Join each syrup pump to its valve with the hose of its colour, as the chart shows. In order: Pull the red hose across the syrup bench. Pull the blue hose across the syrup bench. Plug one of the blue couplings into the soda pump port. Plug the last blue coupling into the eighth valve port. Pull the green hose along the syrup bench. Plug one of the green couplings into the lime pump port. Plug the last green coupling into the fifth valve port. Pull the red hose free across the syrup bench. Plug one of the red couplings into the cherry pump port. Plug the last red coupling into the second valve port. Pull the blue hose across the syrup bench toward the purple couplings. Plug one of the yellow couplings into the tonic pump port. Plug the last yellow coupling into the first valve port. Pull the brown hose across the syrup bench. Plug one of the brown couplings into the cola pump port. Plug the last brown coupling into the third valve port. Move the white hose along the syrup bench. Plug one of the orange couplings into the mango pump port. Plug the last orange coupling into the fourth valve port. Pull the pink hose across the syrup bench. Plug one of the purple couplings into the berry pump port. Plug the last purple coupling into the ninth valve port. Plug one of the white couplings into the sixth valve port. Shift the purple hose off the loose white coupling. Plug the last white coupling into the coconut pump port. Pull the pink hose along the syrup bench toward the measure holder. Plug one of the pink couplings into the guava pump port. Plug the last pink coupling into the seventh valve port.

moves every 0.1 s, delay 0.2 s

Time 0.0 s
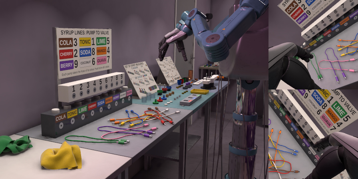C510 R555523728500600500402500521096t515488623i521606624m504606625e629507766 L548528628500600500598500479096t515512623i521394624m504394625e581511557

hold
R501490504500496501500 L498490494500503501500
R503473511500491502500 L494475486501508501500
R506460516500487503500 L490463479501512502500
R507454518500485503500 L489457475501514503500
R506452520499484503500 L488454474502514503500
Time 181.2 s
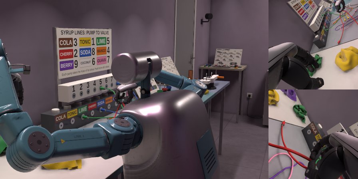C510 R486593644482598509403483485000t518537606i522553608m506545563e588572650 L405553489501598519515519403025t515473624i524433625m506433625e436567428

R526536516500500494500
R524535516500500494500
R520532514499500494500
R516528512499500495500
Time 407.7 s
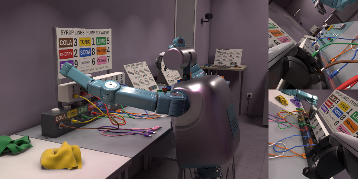C510 R548555766484598488412481456024t515527624i524567625m507566625e613572777 L437578680516591539459542419008t519464624i525441626m508441626e471566606

Lt499475489m497515492
L494503500t499481493i497511496m498512494
L496502500t500494498i499504499m500504498
L497502500t500501500i500499500m501500500
L500501499t500501500i500499500m501499500
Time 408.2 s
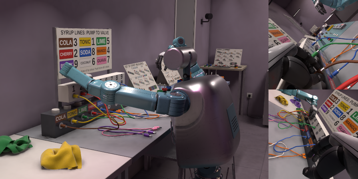C510 R548555766484598488412481456024t515527624i524567625m507566625e613572777 L437577680516591539460542419009t519465624i525440626m507440626e471566605

L503498499t500502500i500499500m500499500
L506491498t500502500i500498500m500498500
L510482496t499506500i500494500m500494500
L516478493499499501500t498506500m499494499
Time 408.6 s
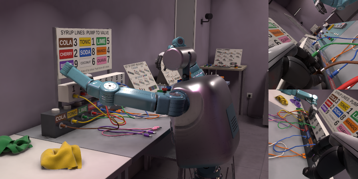C510 R547555766485598488412481456024t515527624i524567625m507566625e612572777 L438576679516591539461542418014t519467624i525438626m508438626e471567602

L522481491498497501500t497504500i499497499m499497499
L529494492497493502500e502499457
L535507493495490503500m499500500
L539518494494489503500t499500500
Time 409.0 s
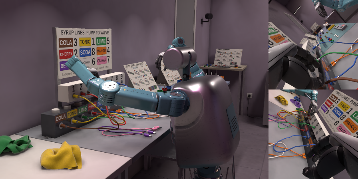C510 R548555766485598488412481456024t515527624i524567625m507566625e613572777 L447569676511592537464539415024t516472624i524434625m507433625e471565590

L538525496493488503500
L534529498492487502500
L531530499492486502500
L525529500493488502500e506492486
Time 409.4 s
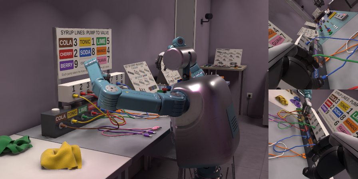C510 R548555766485598488412481456024t515527624i524567625m507566625e613572777 L462579674501596528479528406024t516473624i524434625m506433625e474565575

L520526500494490502500e504492493
L512516500496493501500
L505507500
hold
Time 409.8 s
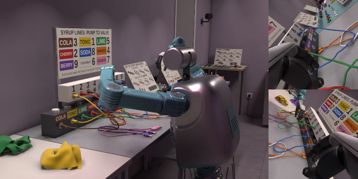C510 R548555766485598488412481456024t515527624i524567625m507566625e613572777 L471590674494598519493519402024t516473624i524434625m506433625e476563571

L500500500
hold
Lt500502501i500497501m500502499
Lt499512502i498486503m499512491
Lt499526502i495472502m499519474
Lt500533499i496468498m500521458
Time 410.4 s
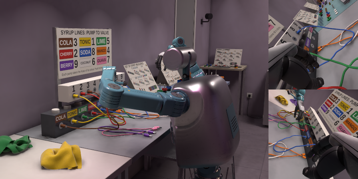C510 R548555766485598488412481456024t515527624i524567625m507566625e612572777 L471590674494598519494519402026t515474624i524432626m506434625e476563571

Lt500528497i494476496m502511462
Li495488496m500501479
Lm500500491
Lm500500497
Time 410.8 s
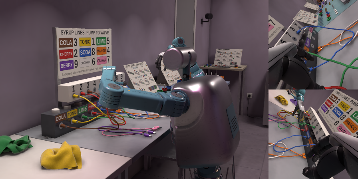C510 R548555766485598488412481456024t515527624i524567625m507566625e612572777 L471590674494598519494519402067t515508624i518396625m506457580e476563571

hold
Lm500500499 B499498500
B494491500
B487480500
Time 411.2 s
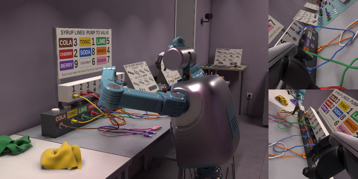C510 R548555766485598488412481456024t515527624i524567625m507566625e613572778 L471590674494598519494519402070t515512623i515399625m506456575e476563571

B480468500
B475458500
B472452501
B470449501
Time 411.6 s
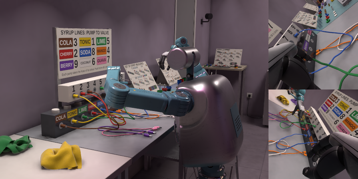C510 R558555773485598488412481456024t515527624i524567625m507566625e626572786 L481590680495598519494519402070t515512623i515399625m506456574e489563579

B469448500
B470451500
B473456500
B477463501
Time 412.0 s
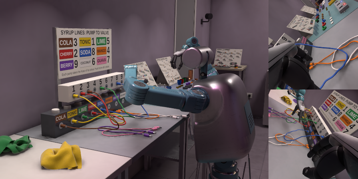C510 R580555787485598488412481456024t515527624i524567625m507566625e648572800 L504590694494598519494519402070t515512623i515399625m506456574e511563593

B483472501
B490483500
B497494500
hold
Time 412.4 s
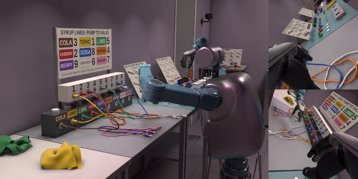C510 R596555796484598488412481456024t515527624i524567625m507566625e661572808 L519590703494598519494519402070t515512623i515399625m506456574e525563601

hold
hold
hold
hold
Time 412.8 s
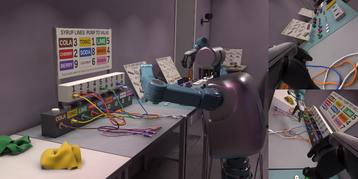C510 R595555796485598488412481456024t515527624i524567625m507566625e660572808 L519590703494598519494519402070t515512623i515399625m506456574e524563601

hold
hold
R493509487500499500500t500504500i500498500m500497500 L506509501498497500500t500493501i500502500
R486519473501497499500t500506500i500496500m500495500 L511519502495493501500t500487501i500507500
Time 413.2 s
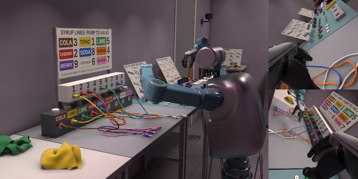C510 R596555796485598488412481456024t515527624i524567625m507566625e661572808 L519590703494598519494519402070t515512623i515399625m506456574e524563601

R481526464502495499500i500496500m500495500 L515528502493490501500t500485500i500510500
R478528460502494499500t500505500i500495500m500495500 L516533503493489501500t500487495i500507498
R476530458502493499500t500504500i500495500m500495500 L514533503493490500500t500488488i500509490
R476530458502492500500t500504500i500495500m500495500 L511530503494491500500t501489484i501512483
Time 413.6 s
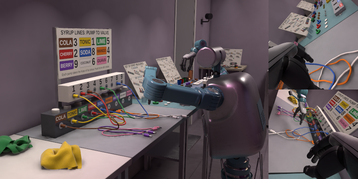C510 R590564785486599490414483451015t515532624i524563625m507562625e660575808 L524599704492599511505511401050t515498624i515409626m506456574e524562604

R476530458502491500500t500502500i500497500m500499500 L508526503495493500500t501491487i501511484e497498513
R477530458502490499500t500504499i499498499m500498499 L505521503496495500500t501489493i501509491
R478530457502490499500t500501500i500498500m500499500e470507501 L502512502498497500500t501489498i501510498
R478530457502491499500t500504499i500498500m500497499e469507500 L501505500t501488499i501511500
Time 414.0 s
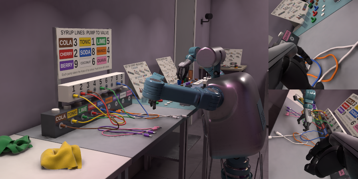C510 R580577767489599492421486440006t515536624i524558625m507557625e651578809 L528611705491600501517503401029t516484608i516423609m506456574e522562609

R479529457503490500500t501509497i499496499m499495498 Li501505500
R479529457503490500500t500499500i500501500m500501500 Li501505500
R479529457503490500500i500501500m500502501 Lt500500501i500501499
R480529456503490500500t499495502 Lt500505499i501506498m500500499
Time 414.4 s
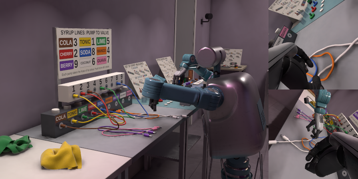C510 R571589749491599495430490429000t516543623i523554625m506553624e635582808 L529613705491600500519502402011t517471606i517433608m506457574e522562610

R481529456503490501500 Lt500503500i500502500m500499500
R482529456503489501500 Lt500499499i500500501m500500501
R483527459503490501500 Lt500493498i500504498m500500499
R484525463503491500500 Lt500499500i499500500m500501500
